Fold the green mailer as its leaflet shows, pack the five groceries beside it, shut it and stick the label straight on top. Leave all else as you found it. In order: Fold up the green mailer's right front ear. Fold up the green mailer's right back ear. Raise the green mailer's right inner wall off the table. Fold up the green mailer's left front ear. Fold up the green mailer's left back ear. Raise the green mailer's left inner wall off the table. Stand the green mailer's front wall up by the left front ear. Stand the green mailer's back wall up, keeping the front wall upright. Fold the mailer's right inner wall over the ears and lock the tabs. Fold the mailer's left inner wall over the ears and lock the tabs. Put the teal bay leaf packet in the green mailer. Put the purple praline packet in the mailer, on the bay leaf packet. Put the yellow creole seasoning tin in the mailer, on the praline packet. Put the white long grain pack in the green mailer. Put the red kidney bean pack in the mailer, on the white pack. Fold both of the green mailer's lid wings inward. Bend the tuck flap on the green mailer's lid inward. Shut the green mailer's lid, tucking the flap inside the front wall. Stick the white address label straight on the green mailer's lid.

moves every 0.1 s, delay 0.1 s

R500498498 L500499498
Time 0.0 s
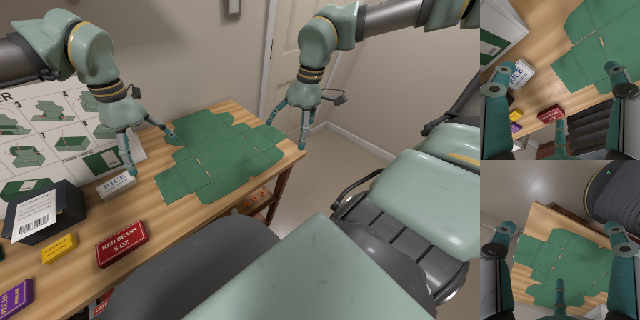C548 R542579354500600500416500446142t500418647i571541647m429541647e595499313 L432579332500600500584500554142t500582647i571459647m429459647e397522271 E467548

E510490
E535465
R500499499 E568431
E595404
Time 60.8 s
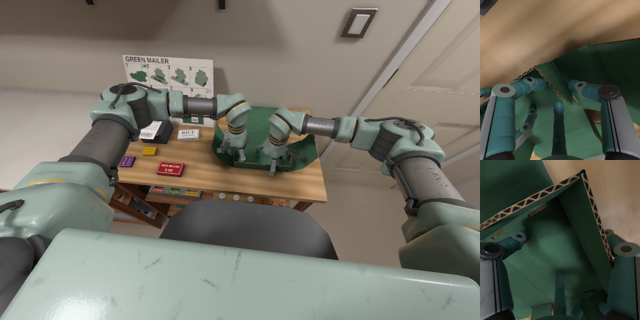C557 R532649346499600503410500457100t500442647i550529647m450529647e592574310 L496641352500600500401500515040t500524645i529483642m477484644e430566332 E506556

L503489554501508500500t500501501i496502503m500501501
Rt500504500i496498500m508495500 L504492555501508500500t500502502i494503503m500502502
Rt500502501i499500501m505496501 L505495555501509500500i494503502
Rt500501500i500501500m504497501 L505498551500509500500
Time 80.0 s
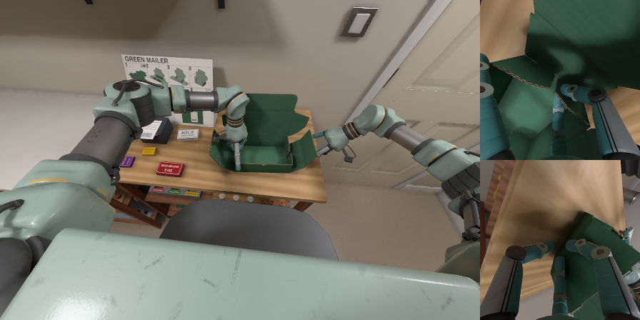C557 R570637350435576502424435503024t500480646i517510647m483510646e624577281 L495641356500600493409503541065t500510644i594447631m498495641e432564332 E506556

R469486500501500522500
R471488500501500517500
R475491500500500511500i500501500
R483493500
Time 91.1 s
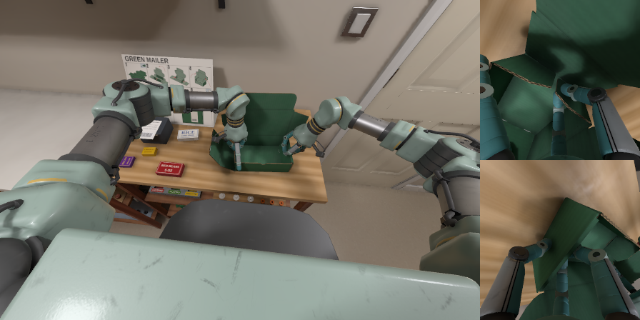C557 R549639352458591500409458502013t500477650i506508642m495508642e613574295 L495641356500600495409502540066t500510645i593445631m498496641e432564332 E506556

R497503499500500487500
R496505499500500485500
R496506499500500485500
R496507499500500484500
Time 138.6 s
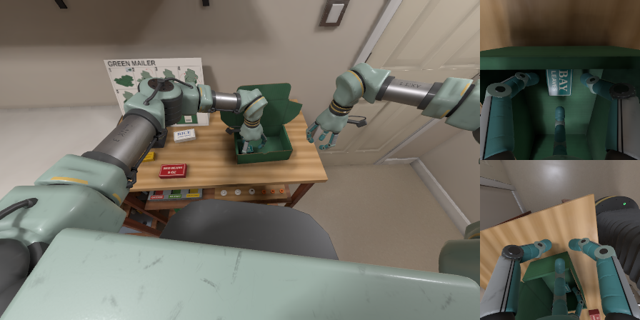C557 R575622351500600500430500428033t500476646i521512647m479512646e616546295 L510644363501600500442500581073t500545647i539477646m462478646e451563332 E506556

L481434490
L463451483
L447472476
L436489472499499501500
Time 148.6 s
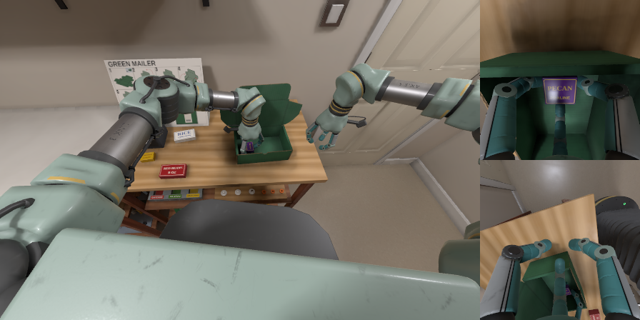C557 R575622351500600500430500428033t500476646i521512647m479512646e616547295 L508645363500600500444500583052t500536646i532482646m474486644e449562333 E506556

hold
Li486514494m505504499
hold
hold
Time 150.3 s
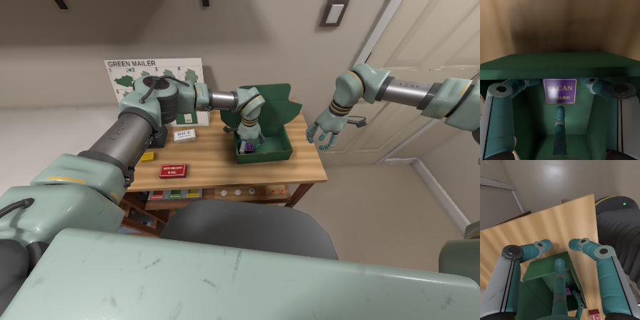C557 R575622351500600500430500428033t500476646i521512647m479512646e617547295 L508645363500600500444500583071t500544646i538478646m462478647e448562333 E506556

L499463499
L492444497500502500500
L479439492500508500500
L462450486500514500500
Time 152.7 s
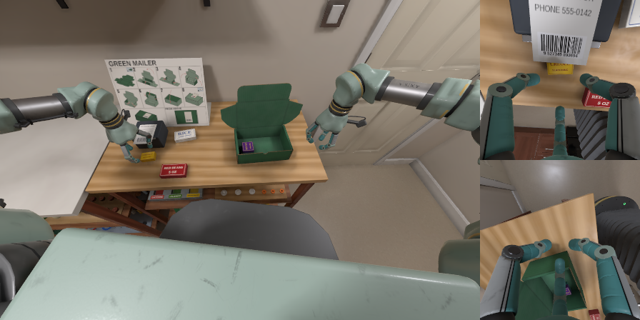C557 R576622351500600500430500429033t500476646i521512647m479512646e617547296 L396633347500600499579500561072t500544646i538478646m462478647e367547289 E506557

L500501499
hold
hold
hold
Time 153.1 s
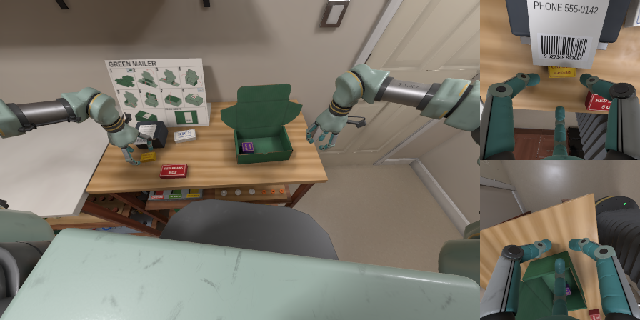C557 R576622351500600500430500428033t500476646i521512647m479512646e617547296 L395635347500600500579500561072t500544646i538478646m462478647e367548288 E506556

hold
L503499499
hold
L503498499
hold
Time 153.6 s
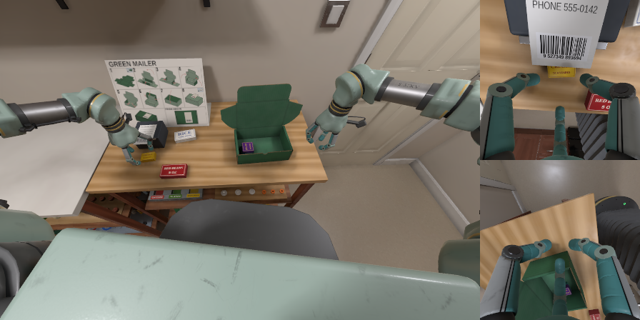C557 R576622351500600500430500428033t500476646i521512647m479512646e617547296 L396635347500600500579500561072t500544646i538478646m462478647e367548288 E506556

hold
hold
L501510499500498500500t500503500i502499500m498499500
L501521498500497500500t500504500i503498500m496498500
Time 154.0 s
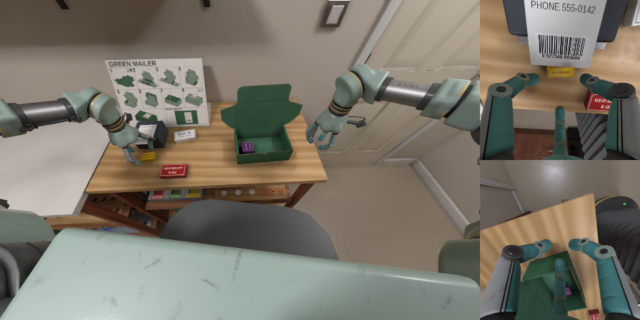C557 R576622351500600500430500428033t500476646i521512647m479512646e617547296 L396635347500600500579500561072t500544646i538478646m462478647e367548289 E506556

L501530498i503498500
L501530498
L501524499
L501516498
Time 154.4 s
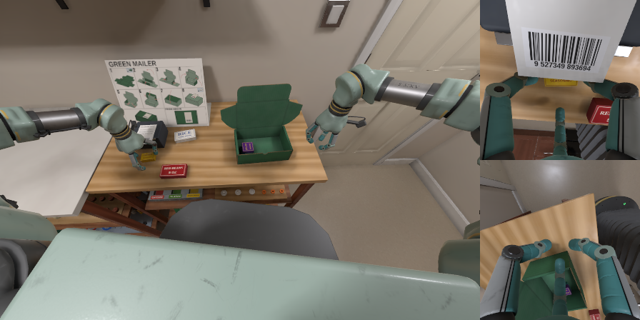C557 R576622351500600500430500428033t500476646i521512647m479512646e617547296 L396646347500600499578501563079t500547646i541476646m459476647e368552291 E506556

L500508498
hold
hold
L501498499
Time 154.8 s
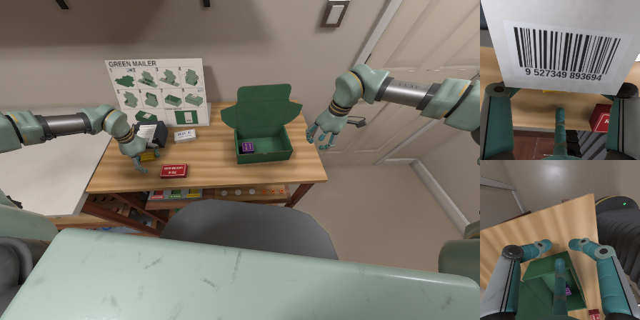C557 R576622351500600500430500428033t500476646i521512647m479512646e617547296 L396649347500600500578500563079t500548646i541476646m458476647e369554292 E506556

hold
Lt500496500i496502500m504502500
Lt500488500i490506500m510506500
Lt500496500i495503500m505503500
Lt500498500m502501500
Lt500499500i499501500m502501500
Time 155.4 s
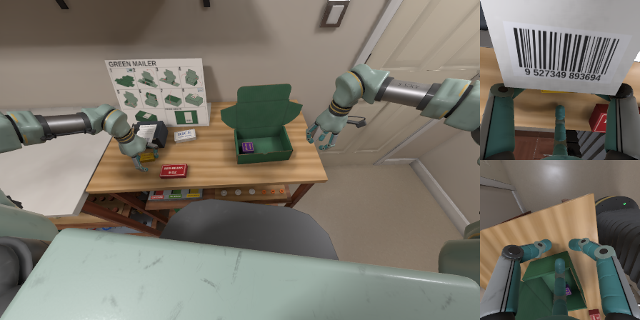C557 R576622351500600500430500428033t500476646i521512647m479512646e617547296 L396649347500600500578500563066t500541647i536479647m465480647e369554292 E506556

Lt500492499i492505499m509505498
Lt500487497i486509496m515508496
Lt500485496i483511495m516509495
Li485513495
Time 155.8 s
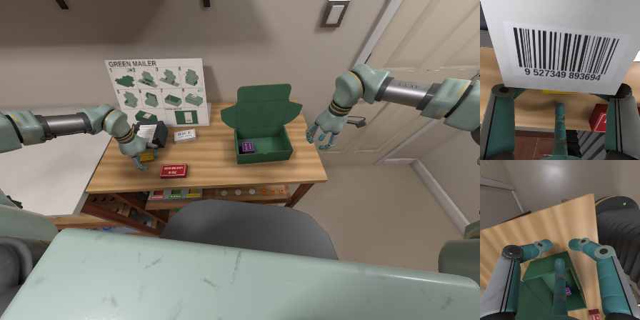C557 R576622351500600500430500428033t500476646i521512647m479512646e617547296 L396649347500600500578500563058t500539646i533478646m472484645e369554292 E506556

L501494499t500485497i486516495m507504498
L501486497t500487497i489517496m502501500
L502470486t500489498i492516497m498499501
L502458476t500492498i495514498m494497502
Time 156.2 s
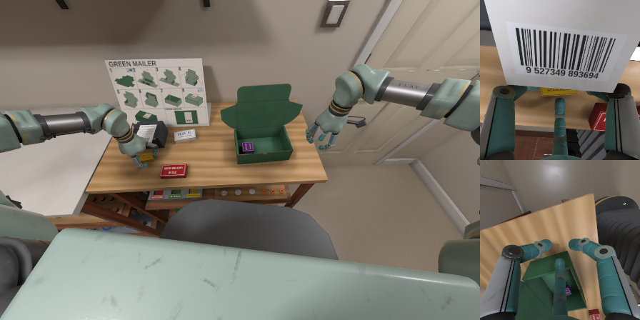C557 R576622351500600500430500428033t500476646i521512647m479512646e617547296 L397648347500600500578500563047t500538646i530476646m483490642e369554291 E506556

L503465478t500494499i497512499m492496503
L502480487t500495499i498510499m492496503
Lt500494499m495497502
Lt500492499i494510498m500499500
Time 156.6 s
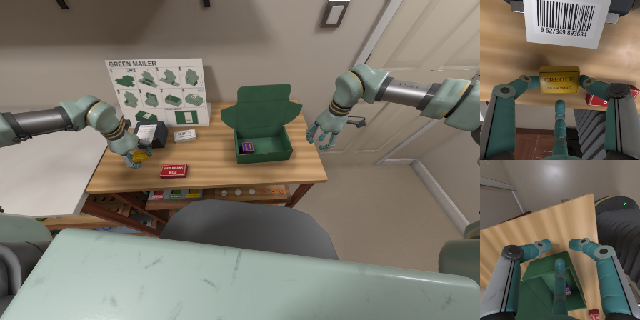C557 R576622351500600500430500428033t500476646i521512647m479512646e617547296 L397637341500600500578500563055t500539647i534478647m476486645e364550284 E506556

L501499500t500490498i490512497m504502499
L501495499t500488498i488513496m506503498
L504475499500499500500t500489497i489512496m504502498
L512456501500497500500t500490498i490511497m501500500e502484502
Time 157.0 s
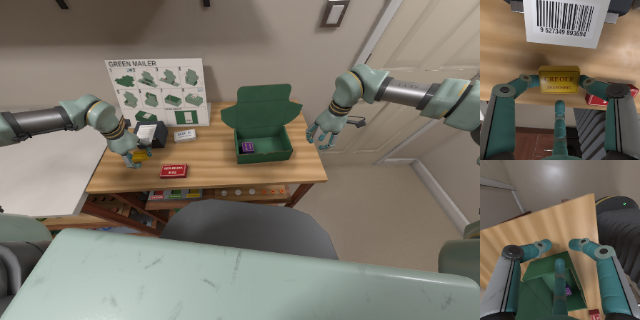C557 R576622351500600500430500428033t500476646i521512647m479512646e617547296 L397636340500600499578500563054t500539647i534479647m477487645e364550284 E506556

L532457505500489500500t500492498i493510498m497498501e508482514
L551472508500481500500t500494498i495510498m495498501e519486532
L565488511500475500500t500495499i495508498m495498501
L570496513500474500500
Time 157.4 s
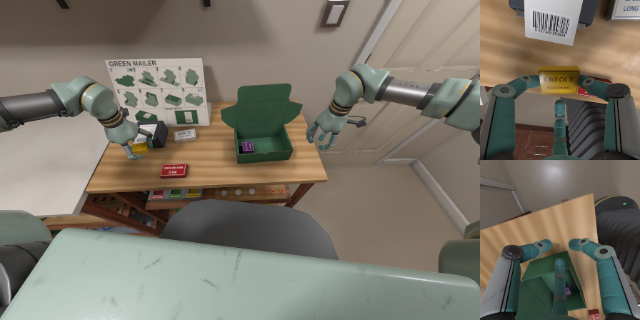C557 R576622351500600500430500429033t500476646i521512647m479512646e617547296 L406624342500600500570500571055t500539647i534479647m477486644e366545288 E506557

L571499513500474500500t500491498i490511497m502501499
L571498512500474500500t500487497i486513496m507504498
L570498511500474500500t500486496i485514495m509505497
L570498511500474499500t500486497i486514495m506503498
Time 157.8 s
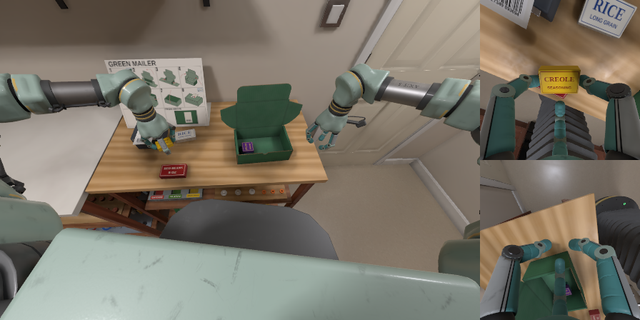C557 R576622351500600500430500428033t500476646i521512647m479512646e617547295 L430623347500600500544501590054t500539647i534479647m476487644e378544304 E506556

L570499512500474499500t500488497i490514496m501500500e552504542
L570499513501474499500t500491498i493513497m496498502
L570499513501474500500t500493499i495511498m494496503
L570498512500474500500t500494499i496510498m493496502
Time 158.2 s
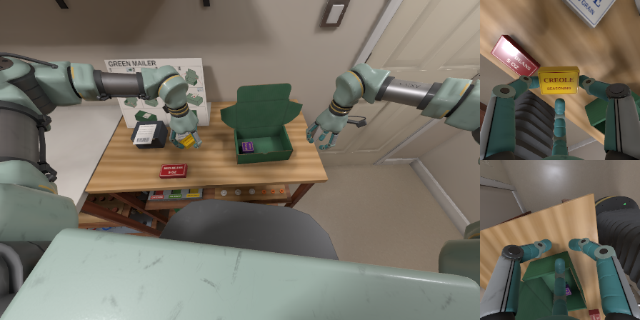C557 R576621351500600500430500429033t500476646i521512647m479512646e617547296 L455623352500600499514501599050t500538646i533478647m481489643e396545319 E506556

L570498512500474500500t500495499i496509499
L570498512500474500500i496508499
L570498512501474500500t500491498i492510497m501501499
L569499512501474500500t500489497i487512496m505503498
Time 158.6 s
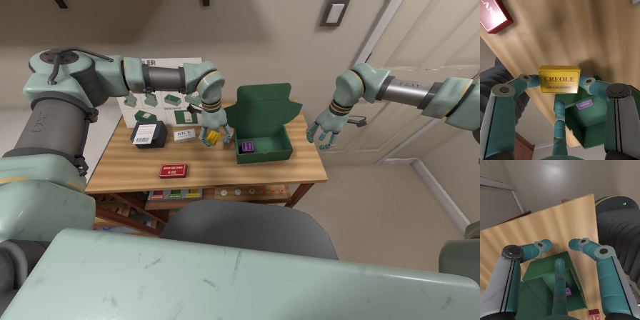C557 R576621351500600500430500428033t500476646i521512647m479512646e617546295 L480623356500600499482501598057t500539647i535479647m474485645e417547329 E506556

L569500512501474499500t500488497i486513496m507504498
L565506511501475499500
L550524508501481499500i489514496m502501499
L530542504500489500500t500490498i492513497m498499501
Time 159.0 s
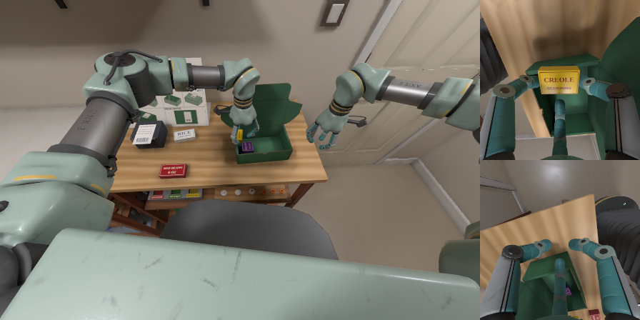C557 R575621351500600500430500428033t500476646i521512647m479512646e617546295 L504623361500600499452500588051t500538647i533478647m480488643e440551333 E506556

L512544501500495500500t500492498i494512497m496498501
L502534500t500493499i495511498m495497502
L499519500i496510498
L498512498i493510498m499499501
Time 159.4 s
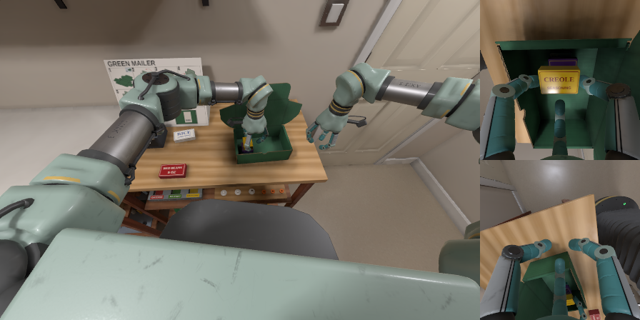C557 R575621351500600500430500429033t500476646i521512647m479512646e616546295 L512637362500600499443500582054t500539647i534479647m477487644e450561333 E506556

Lt500490498i491511497m502501499
Li489512497m503502499
L499499499
Li490511497m501500500
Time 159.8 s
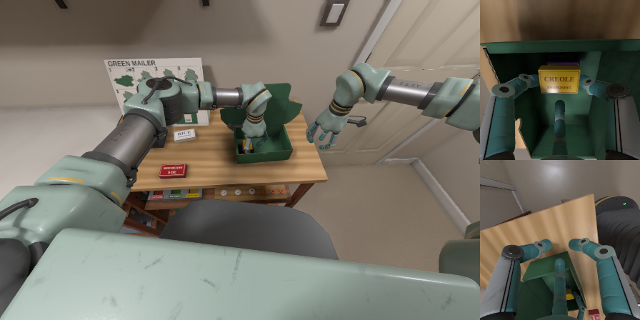C557 R575621351500600500430500428033t500476646i521512647m479512646e617546295 L512640362500600500443500582054t500539647i535479647m477487644e451563332 E506556

Lt500491498i492511497m499499500
Lt500492498i493510498m498499501
Li494509498m497499501
L498498499
L497498499
Li492511497m501500499
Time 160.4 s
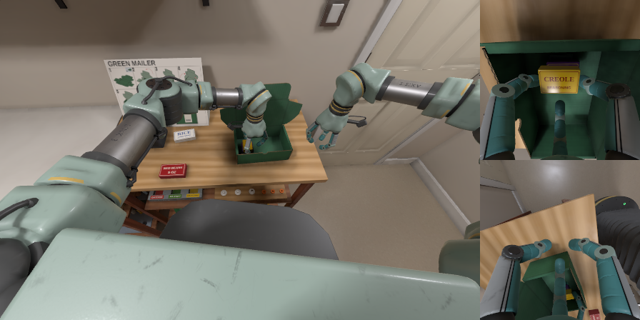C557 R575621351500600500430500428033t500476646i521512647m479512646e616546295 L512641362500600500443500582055t500539647i535479647m476486645e451563332 E506556

Lt500491498i491511497m502501499
Li490512497
Lt500490498m502501500
hold
L499499498t500495499i494507499m501500500
Lt500499500i499501500m499500500
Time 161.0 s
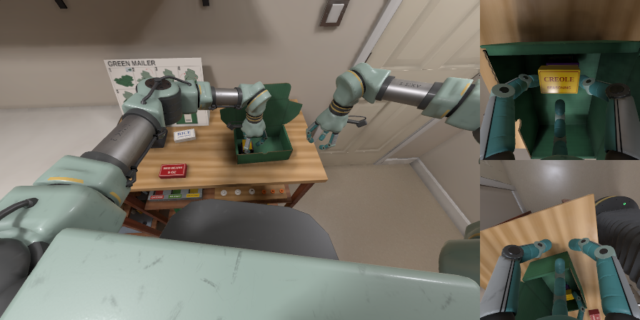C557 R575621351500600500430500428033t500476646i521512647m479512646e616546295 L512640362500600500443500582053t500539647i535479647m478487644e450563332 E506556

Lt500501500i501499500m498499500
Lt500503500i502499500m496498500
Lt500504500i503499500m496497500
Lt500507500i506498500m490494501
Lt500511500i511495500m482489502
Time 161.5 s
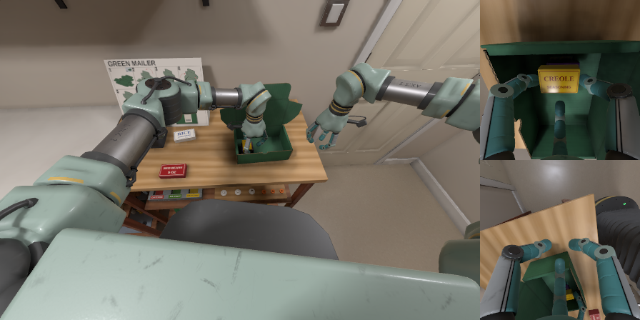C557 R575621351500600500430500428033t500476646i521512647m479512646e617546295 L512641362500600500443500582060t500542647i536477647m475486644e450563332 E506556

Li508497500m483490502
Li504498500m488493501
hold
hold
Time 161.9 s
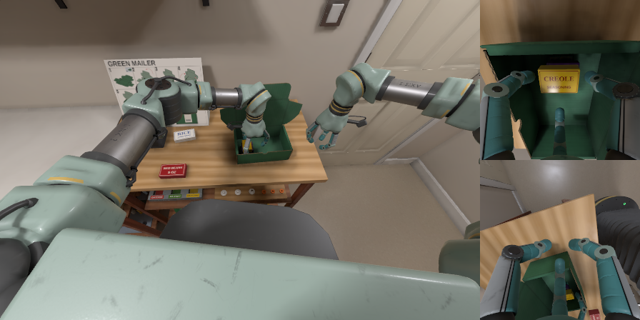C557 R575621351500600500430500428033t500476646i521512647m479512646e616546295 L512641362500600500443500582086t500552647i545474647m458475647e450563332 E506556

hold
L498487499m499500500
L497463498
L488447495501501499500
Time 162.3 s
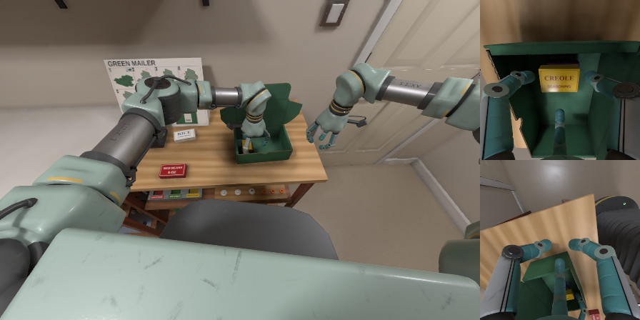C557 R575621351500600500430500428033t500476646i521512647m479512646e616546295 L512639362500600500443500582088t500552647i545473647m455474646e450563332 E506556

L470450487500504500500
L451466479500506500500
L438483474500507500500
L432493473500508500500
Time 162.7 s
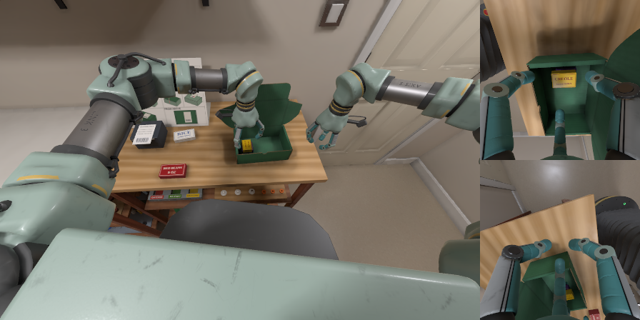C557 R575621351500600500430500428033t500476646i521512647m479512646e616546295 L501623358500600501447500585088t500553647i545473647m455474646e438552333 E506556

L429498474499508500500
L430499483499509500500
L431499499499509500500
L433499516499509501500
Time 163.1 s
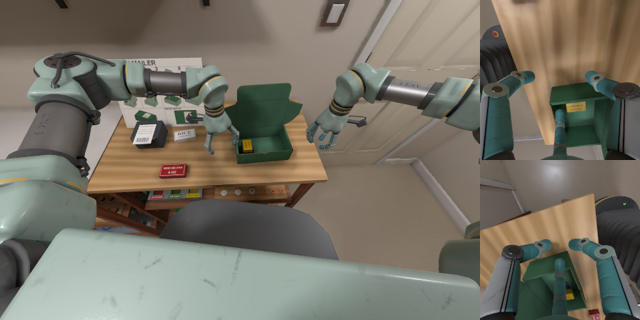C557 R576621351500600500430500428033t500476646i521512647m479512646e617546295 L477622351501600501456500590088t500553647i545473647m455474646e414549328 E506556

L436499531499508501500
L440499540500508500500
L442499545500508500500
L442499545500508500500
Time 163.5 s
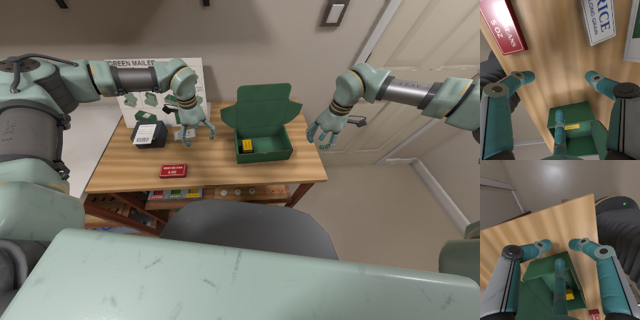C557 R576621351500600500430500428033t500476646i521512647m479512646e617546295 L455623362501600500466501594088t500553647i545473647m455474646e400547321 E506556

L443499545501508501500
L448509539501507501500
L462530529501506501500
L478540516
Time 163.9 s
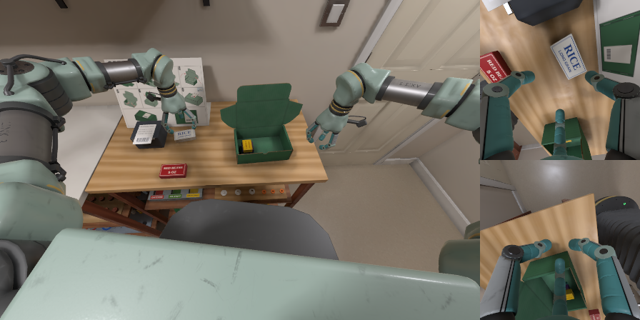C557 R576621351500600500430500428033t500476646i521512647m479512646e617546295 L435624378501600499474501597088t500553647i545473647m455474646e397548320 E506556

L490530506
hold
hold
hold
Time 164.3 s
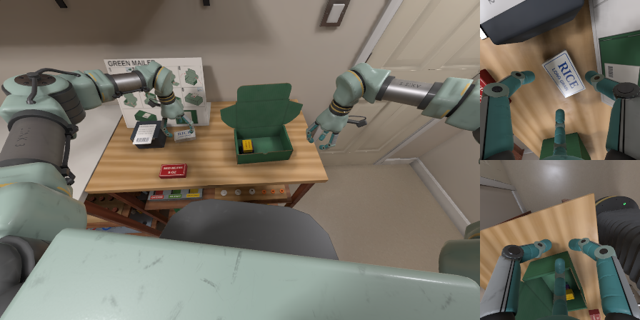C557 R576621351500600500430500428033t500476646i521512647m479512646e617546295 L431634380500600500476500597088t500553647i545473647m455474646e399554320 E506556

hold
hold
L501499499
L502499499
L502499499
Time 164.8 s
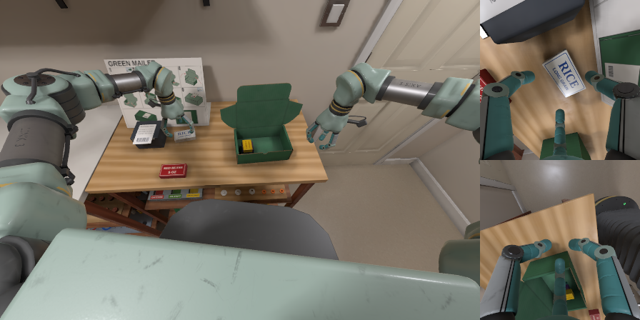C557 R576621351500600500430500428033t500476646i521512647m479512646e617546295 L431634381500600500476500597088t500553647i545473647m455474646e399554321 E506556

hold
hold
hold
L500510498
L500521498
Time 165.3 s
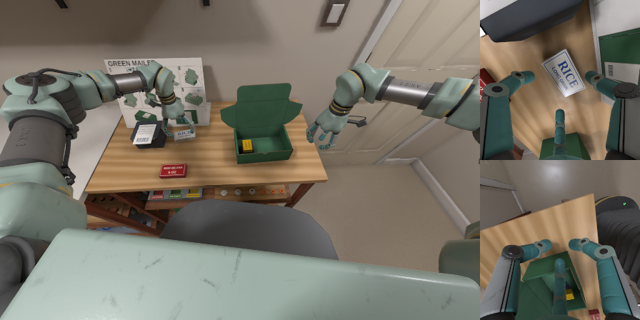C557 R576621351500600500430500428033t500476646i521512647m479512646e617546295 L432634381500600500476500597088t500553647i545473647m455474646e399554321 E506556

L500530498
L500530499
L500525499
L500517498
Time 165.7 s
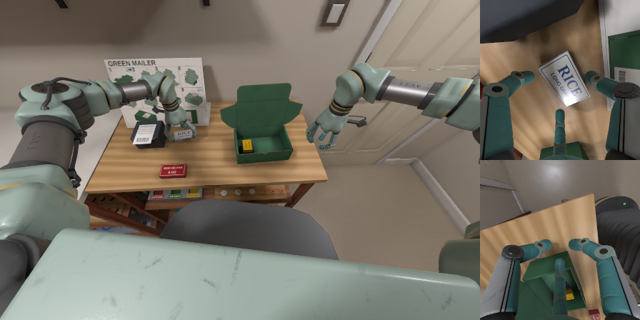C557 R576621351500600500430500428033t500476646i521512647m479512646e617546295 L432643381500600500476500597088t500553647i545473647m455474646e401560321 E506556

hold
L500502498
hold
hold
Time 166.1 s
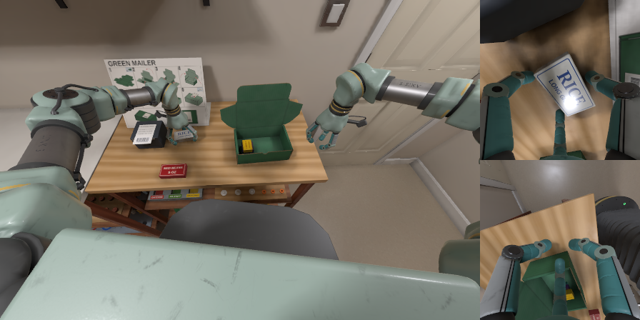C557 R576621351500600500430500428033t500476646i521512647m479512646e617546295 L432648380500600500476500597088t500553647i545473647m455474646e402563321 E506556

Lt500492500i493504500m507504500
Lt500488500i490506500m511506500
Lt500488500i490506500
Lt500499499i499501499m501501500
Lt500495498i495505498m505505498
